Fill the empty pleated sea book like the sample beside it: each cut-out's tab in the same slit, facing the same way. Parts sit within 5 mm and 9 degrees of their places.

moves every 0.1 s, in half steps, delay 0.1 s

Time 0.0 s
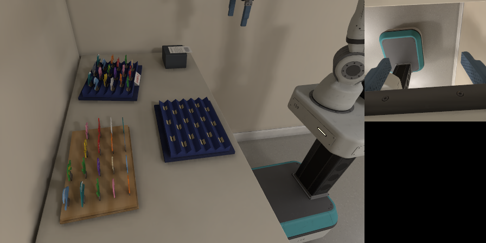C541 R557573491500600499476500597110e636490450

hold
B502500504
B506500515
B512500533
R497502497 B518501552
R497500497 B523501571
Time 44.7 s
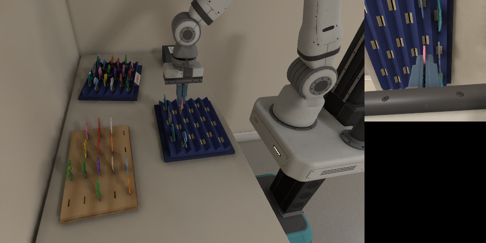C541 R505612405500600500402500481002e574493412

R499562498
R499572498
R500564500
R500544500
R500528500
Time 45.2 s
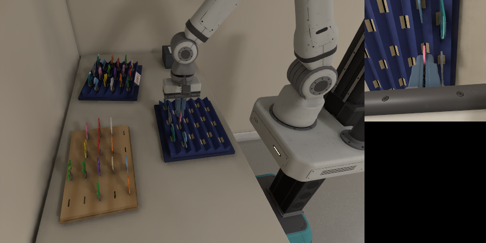C541 R504626405500600500402500482002e564497411

R500520500
R500518500
R500516500
R500510500
hold
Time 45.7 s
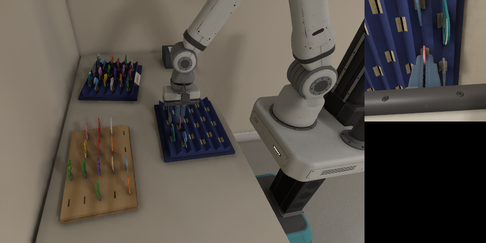C541 R504632405500600500402500482002e559499410

hold
R500500500
hold
hold
hold
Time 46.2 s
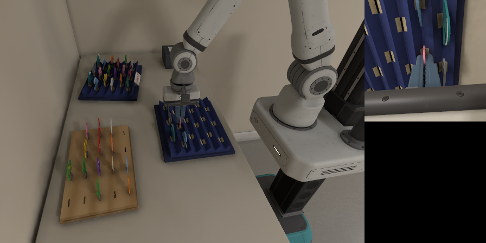C541 R504632405500600500402500482002e559499410

R500500500500500500514
hold
hold
hold
hold
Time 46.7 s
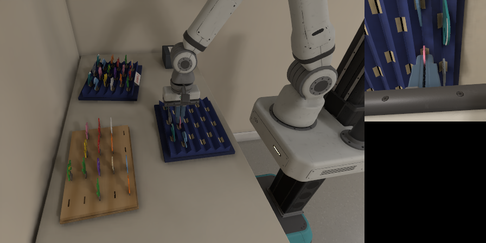C541 R504632405500600500402500482002e559499410

hold
hold
hold
R500498500
R500486500
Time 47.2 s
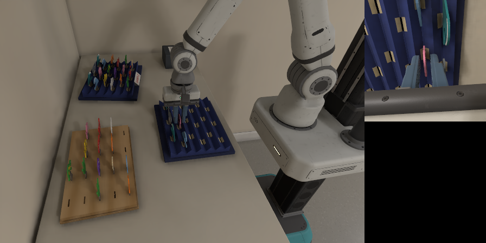C541 R504632405500600500402500482016e559499410

R500468500
R496446495
R489432486
R470442463
R450462440
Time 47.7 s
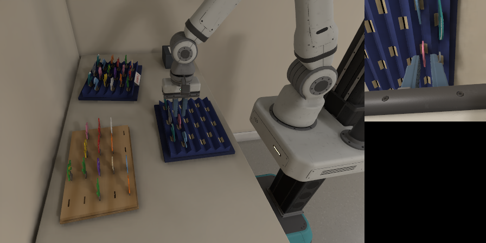C541 R503622404500600500402499482016e566496411

R438484424502498499500
R433498418
R433508418500498500500
R431512417498496501500
R433512418
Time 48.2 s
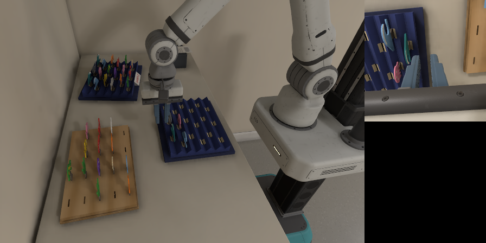C541 R490617388500600501402500481016e558501403

R433512418500496500500
R434512420
R436510423498498501500
R451508437
R464506457
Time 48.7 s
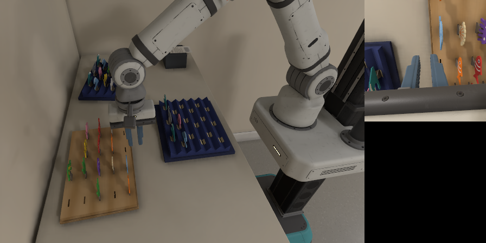C541 R471621365500600501403500478016e544512392

R481502477
hold
hold
R501500502
hold
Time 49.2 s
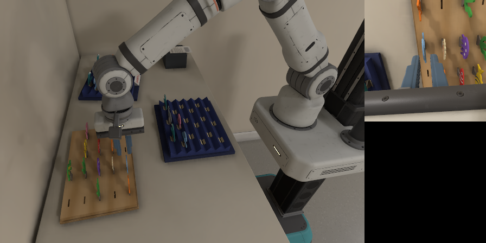C541 R467621359500600500403500477016e541516388

R500512500
R501524502
R501540502
R500546500
R500542500
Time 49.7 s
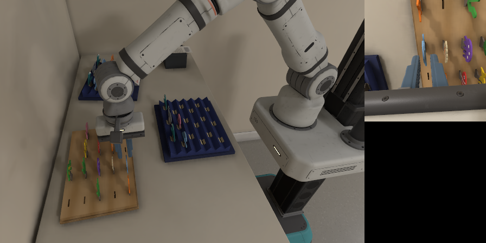C541 R467626359500600500403500477016e539518388

R500530500
R500514500
hold
R500500500
R503500500500500500484
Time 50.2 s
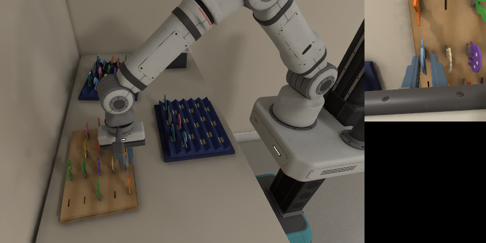C541 R466632359500600500403500478016e537521387

hold
hold
hold
hold
hold
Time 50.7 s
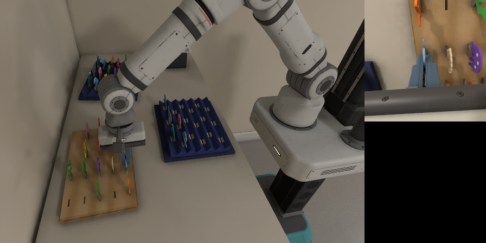C541 R467632359500600500403500478002e537521387

R500484500
R500464500
R501434504
R505412512
R517406533
R530418558
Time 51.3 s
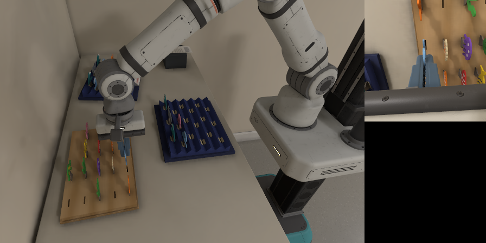C541 R467621360500600500403500477002e541516389

R542446582
R549472597
R552494605502502499500
R555502608
R556506606502502499500
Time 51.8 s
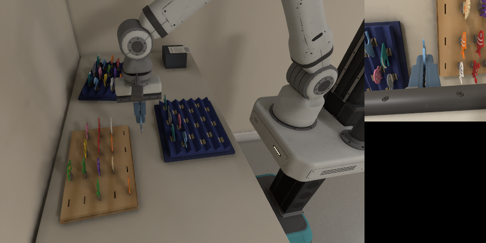C541 R477609381499600500402499478002e554503401

R555506605502502499500
R554506606502504499500
R554506606
R554506606500502500500
R551506600
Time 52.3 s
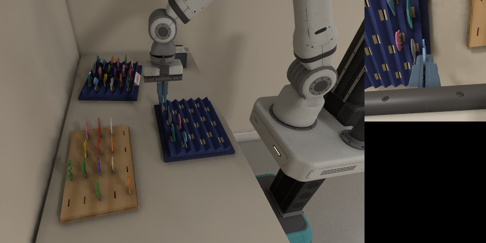C541 R491611408500600500402500480002e565496412

R542504582
R530502558
R514500530
hold
R500500500
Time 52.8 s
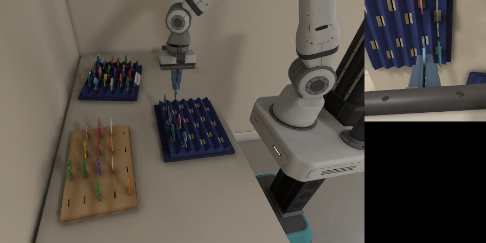C541 R500612425500600500402500481002e571494418

hold
R500504500
R500518500
R499536498
R499560498
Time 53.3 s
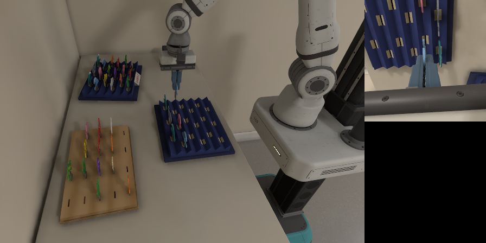C541 R501613426500600500402500481002e570494418

R499572498
R500564500
R500544500500502500500
R502528499
R500520500500500500500
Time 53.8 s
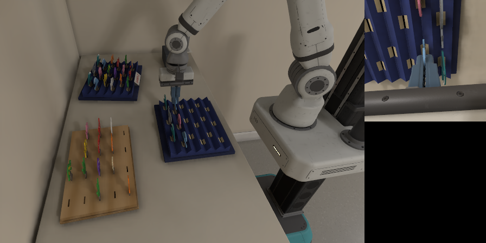C541 R500628426500600500402500481002e560499419

R500518500
R501516502
hold
R500502500
hold
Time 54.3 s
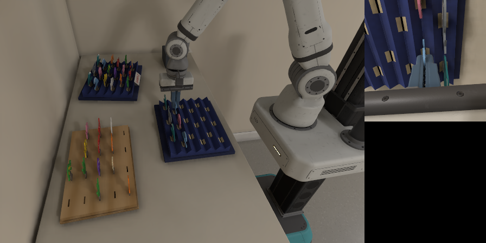C541 R500632426500600500402500481002e557500420

hold
R500500500
hold
hold
hold
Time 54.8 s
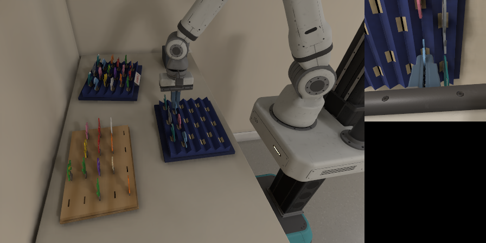C541 R500632426500600500402500481002e557500420

R500500500500500500514
hold
hold
hold
hold
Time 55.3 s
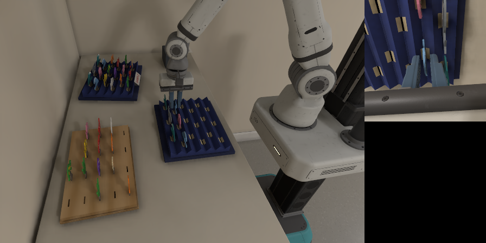C541 R500632426500600500402500481016e557500420

R500486500
R500470500
R493448495
R487432490
R464438472
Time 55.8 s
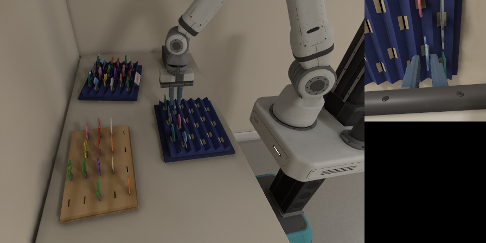C541 R500626425500600500402500481016e560498419

R442456452
R421482435
R414496431
R414506431500498500500
R414508431
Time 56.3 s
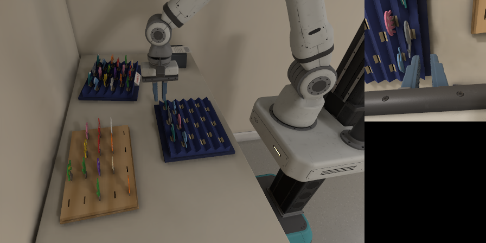C541 R485617413500600500402501481016e557500414

R414510431
R414508431498498501500
R416508429
R416508429
R414510431500498500500
